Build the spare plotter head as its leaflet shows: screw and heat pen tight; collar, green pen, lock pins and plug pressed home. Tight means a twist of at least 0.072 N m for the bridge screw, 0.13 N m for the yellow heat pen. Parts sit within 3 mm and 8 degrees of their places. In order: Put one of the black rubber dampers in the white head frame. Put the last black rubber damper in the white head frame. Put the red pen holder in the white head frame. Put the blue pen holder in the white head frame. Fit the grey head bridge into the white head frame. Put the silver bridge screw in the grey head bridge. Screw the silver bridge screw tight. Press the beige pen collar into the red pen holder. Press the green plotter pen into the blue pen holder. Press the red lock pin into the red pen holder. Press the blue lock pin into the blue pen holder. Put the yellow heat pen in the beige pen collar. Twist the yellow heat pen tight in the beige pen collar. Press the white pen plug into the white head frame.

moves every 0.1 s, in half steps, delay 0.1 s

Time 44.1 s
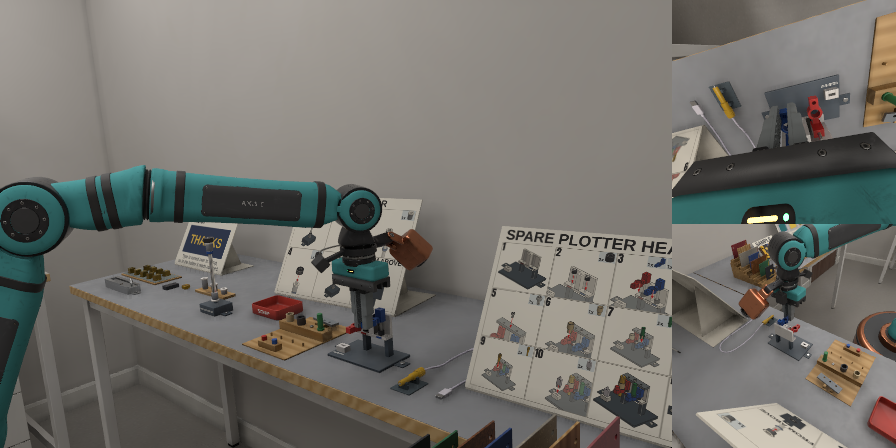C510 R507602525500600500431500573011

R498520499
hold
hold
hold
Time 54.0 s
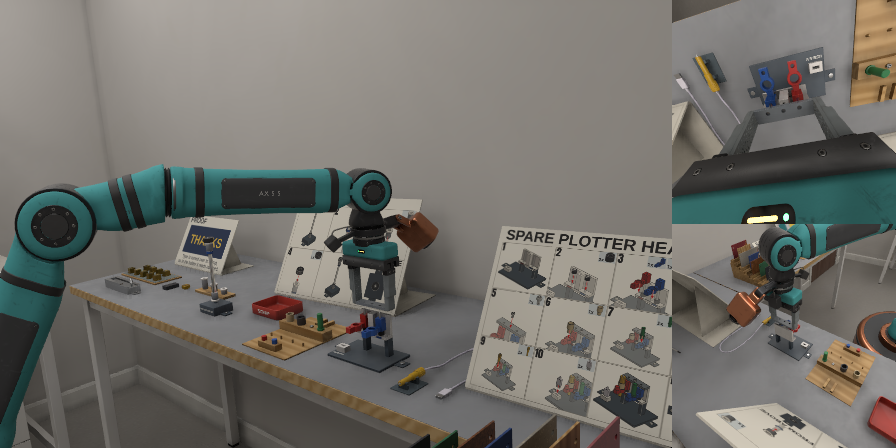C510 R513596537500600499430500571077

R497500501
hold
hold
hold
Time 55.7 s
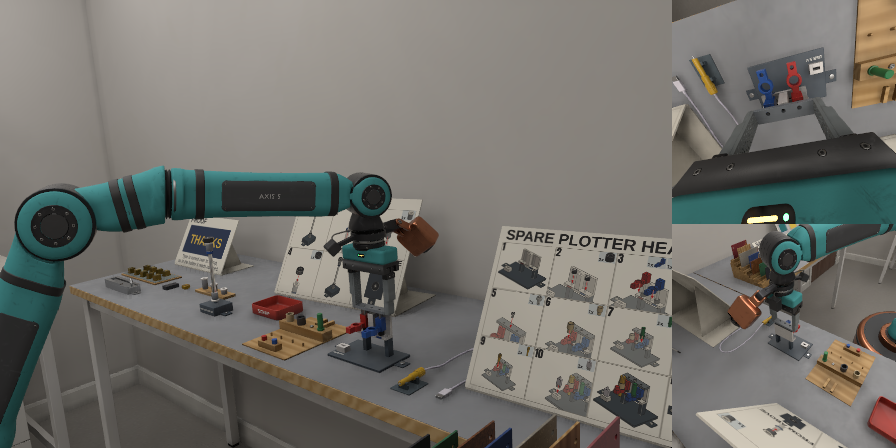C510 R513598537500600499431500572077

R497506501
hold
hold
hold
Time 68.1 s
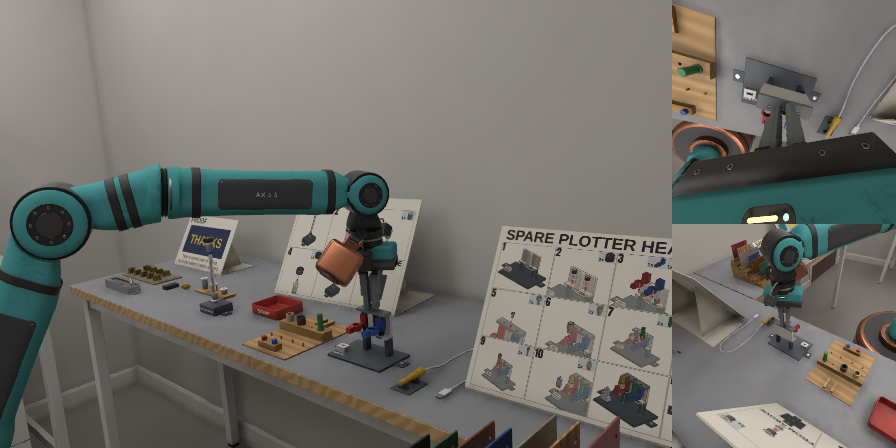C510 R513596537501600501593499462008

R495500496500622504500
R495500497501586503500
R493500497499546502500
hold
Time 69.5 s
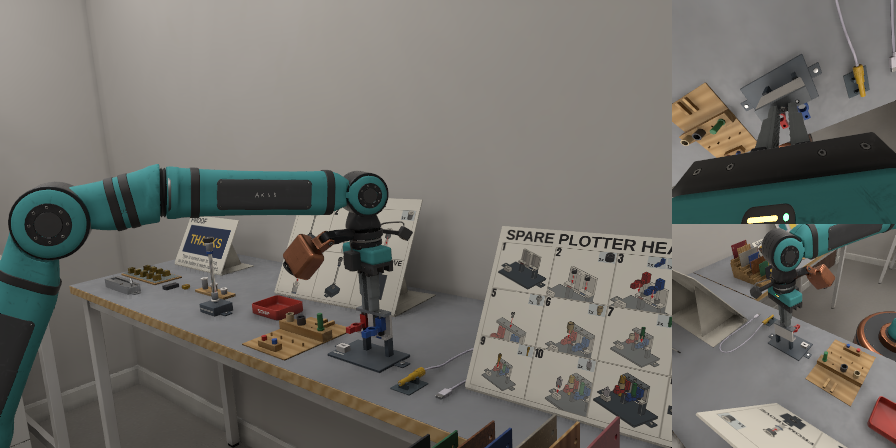C510 R512597536501600500549500413014

R498498499500466500500
R497498501500428500500
R497496501500394500500
R497498501500372500500
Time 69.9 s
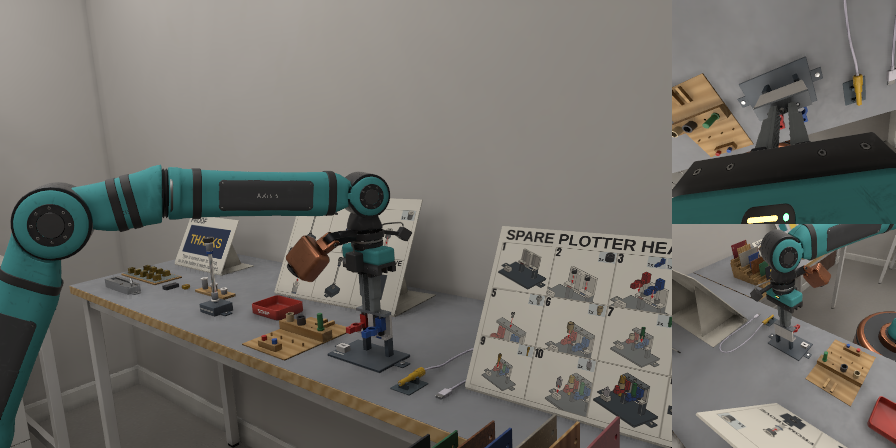C510 R512597536500600500564500423014

R497498501500366500500
R497496501500364500500
R497496501501364498500
R498496499501362498500
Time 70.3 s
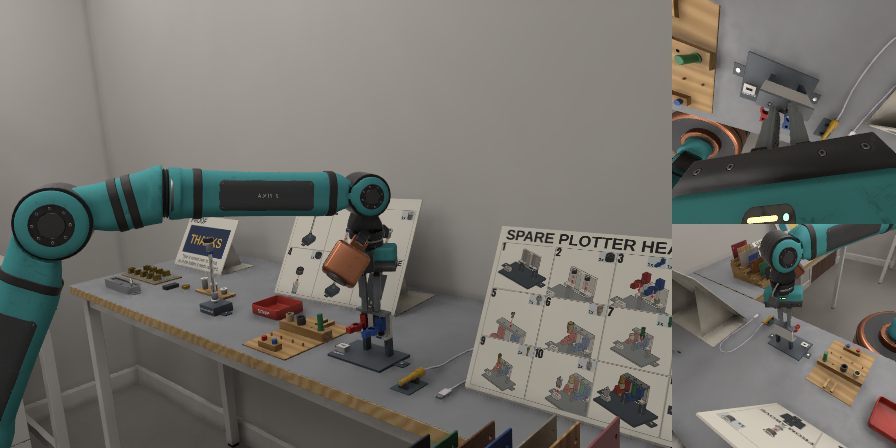C510 R512597537499600500600501490014

R498496499501364498500
R498496499499364497500
R497498501499364497500
R497498501501364498500
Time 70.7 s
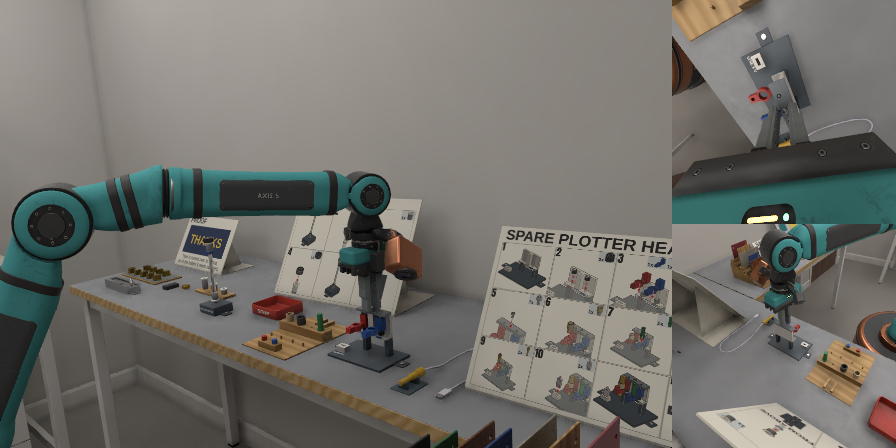C510 R512597537499600500575500566014

R497496501500364500500
R498496499500364500500
R498498499500362500500
R498498499503362499500
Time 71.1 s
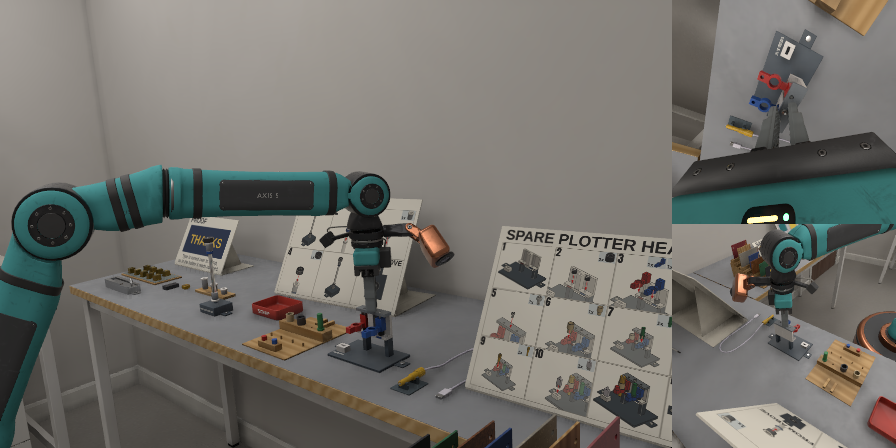C510 R512597537500600499504501600014

R497498501503364499500
R497496501502364501500
R497496501500364500500
R498498499500364500500
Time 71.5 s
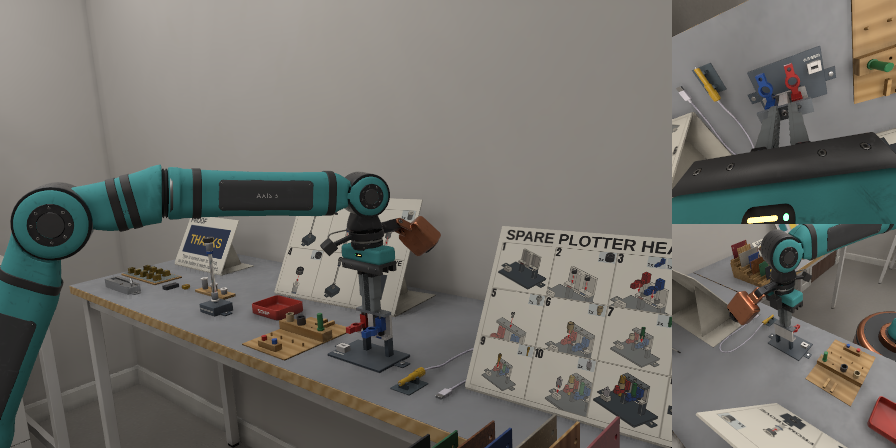C510 R512597537500600500430500571014

R498498499500364500500
R498496499502364501500
R497496501502364501500
R497498501502364501500
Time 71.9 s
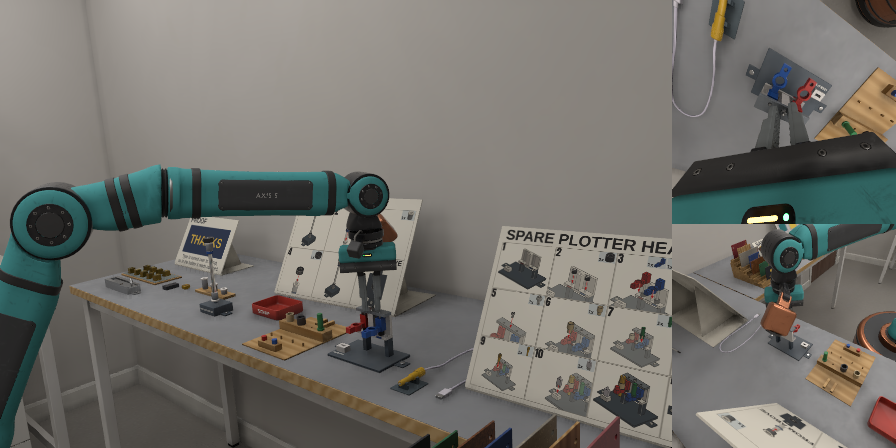C510 R512597537500600500400500497014

R497498501500364500500
R498498499500364500500
R498498499499364502500
R498498499499364502500
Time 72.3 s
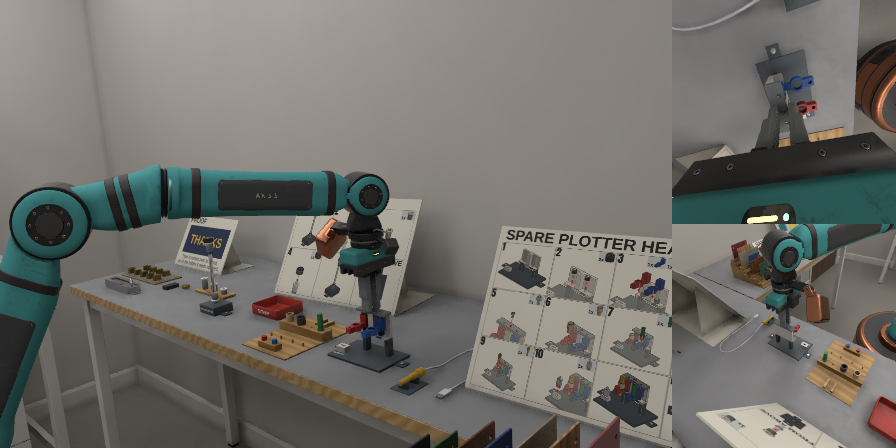C510 R512597537500600501441501419014

R497498501498370499500
R497496501500408500500
R497496501500452500500
hold
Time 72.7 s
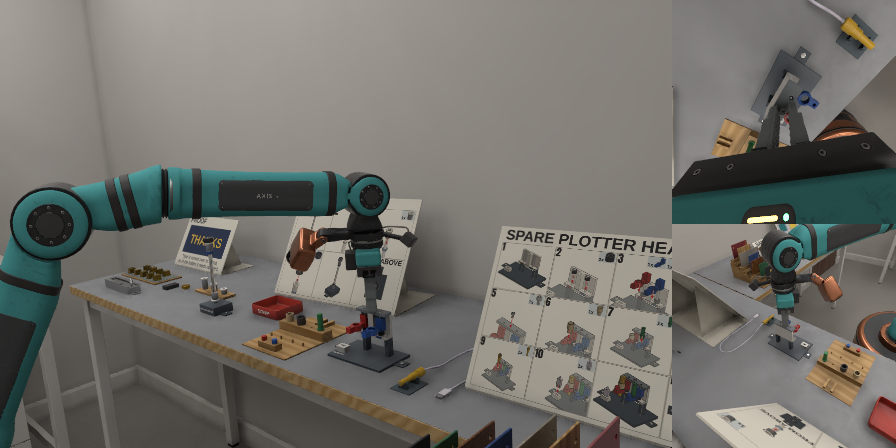C510 R512597537500600500503500400014

hold
hold
R497496501498500499486
hold
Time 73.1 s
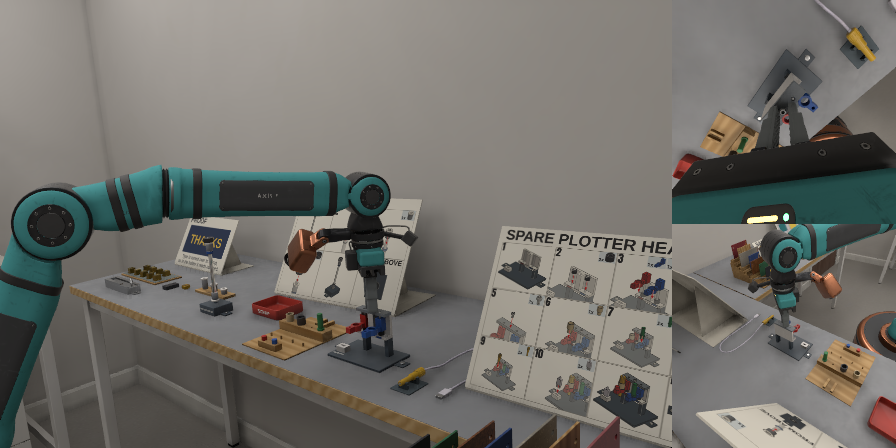C510 R512597537500600500509500400014

hold
hold
R496496498500508500500
R496496498500544500500
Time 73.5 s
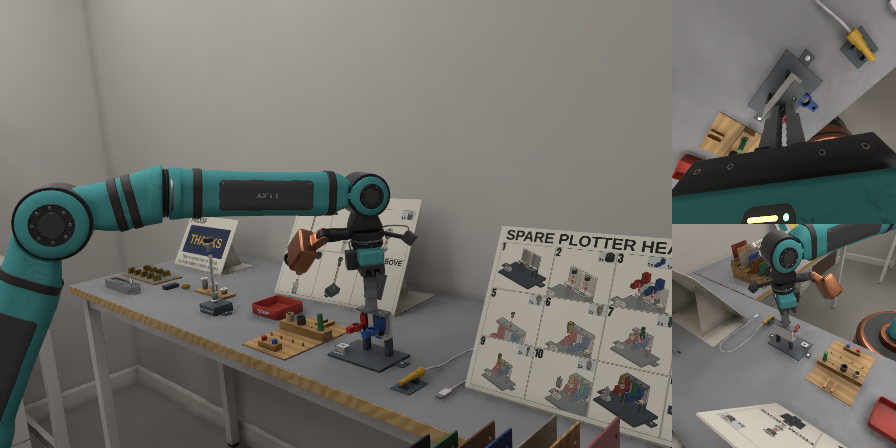C510 R512597537500600500509500400008

R496496498500586500500
R496496498500618500500
R496496498500630500500
R496496498500632500500
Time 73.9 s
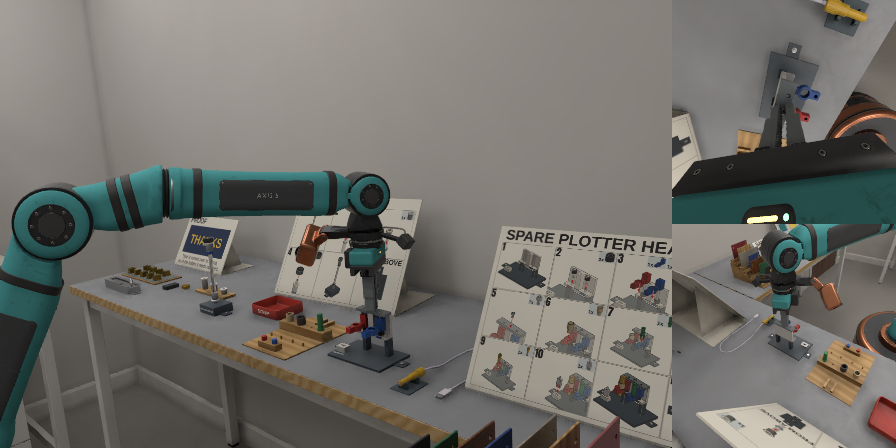C510 R512597537500600500461500408008

R497496496500632500500
R497496496500630500500
R497496496501632498500
R497496496498632499500
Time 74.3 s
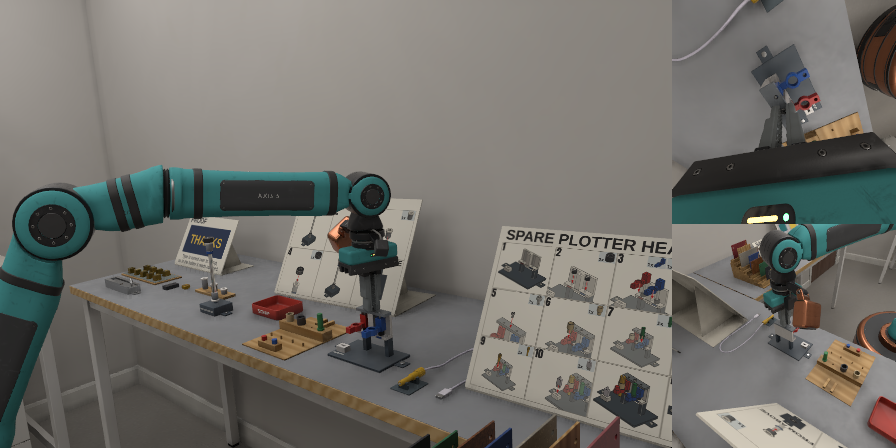C510 R512597537499600500408500462008

R497496496498632499500
R495496496498632499500
R495496496498632499500
R495496496498632499500
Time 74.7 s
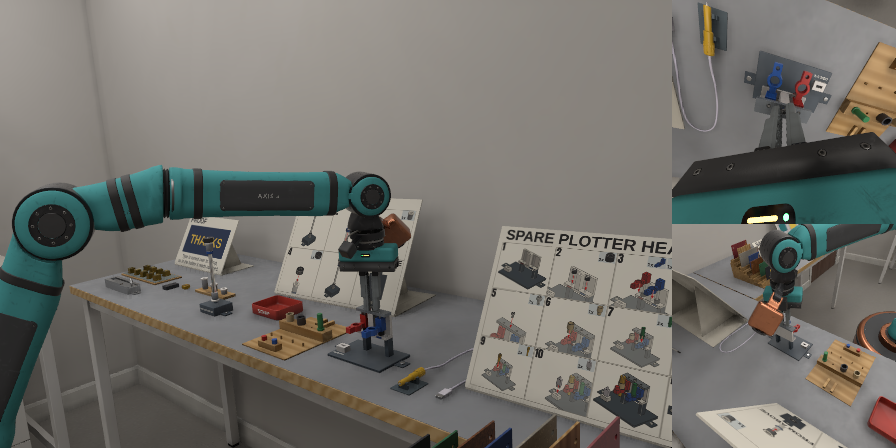C510 R513597537500600501408500538008

R495496496498632499500
R495496497497632501500
R495496497497632501500
R495496497499630502500
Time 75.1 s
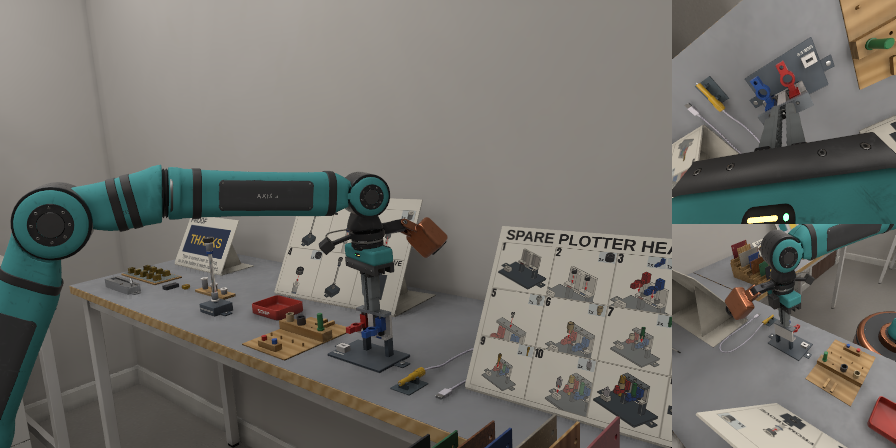C510 R513597537500600501461499592008

R495496497497630501500
R495496497499632502500
R495496497497632501500
R495496497499632502500
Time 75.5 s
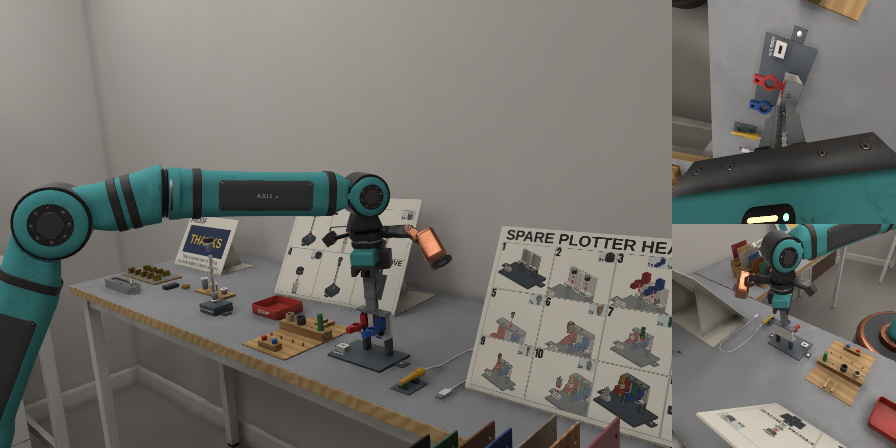C510 R513597537501600501537499593008

R495496497499632502500
R494496499499632502500
R494496499499632502500
R494496499498630504500
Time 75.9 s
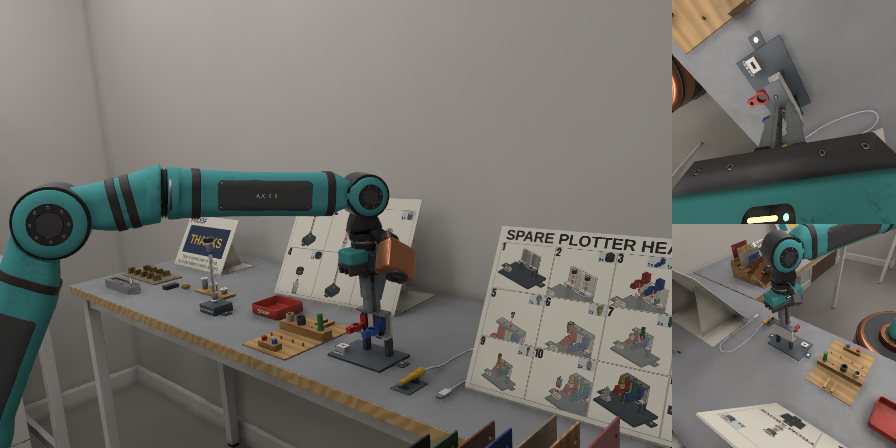C510 R513597537501600500592499540008

R496496500501632503500
R496496500501632503500
R496496500501632503500
R496496498499630502500
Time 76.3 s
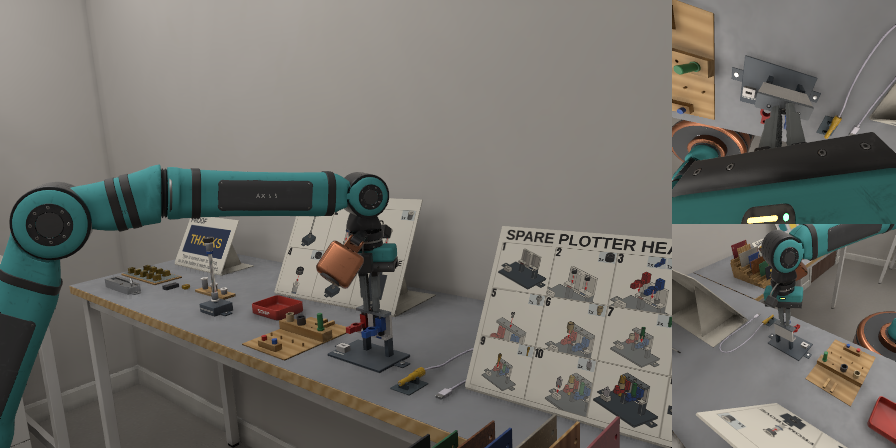C510 R512597537501600500589499454008

R496496498499622502500
R496494498499588502500
hold
hold
